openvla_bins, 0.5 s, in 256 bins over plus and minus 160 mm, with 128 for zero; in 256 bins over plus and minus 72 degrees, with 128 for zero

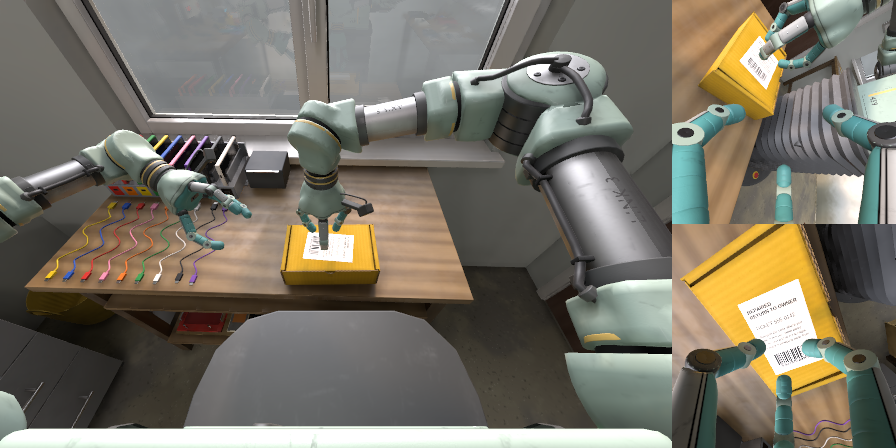R -26 19 548, 0 65 76, -84 41 -35, 44, tips 0 -30 147, 26 15 146, -26 15 147. L -212 -4 500, 83 55 10, 40 -46 -79, 89, tips 0 53 146, 46 -26 147, -46 -26 147. Base. Head 0 49. Camera 536, 0 -65 -76

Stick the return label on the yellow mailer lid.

173 105 103 128 128 128 97 128 124 128 131 129 128 125 129 128 128 128 128 128 128 128 161 128 128 128 128 128 128 128 128 128 128 128 128 128 128
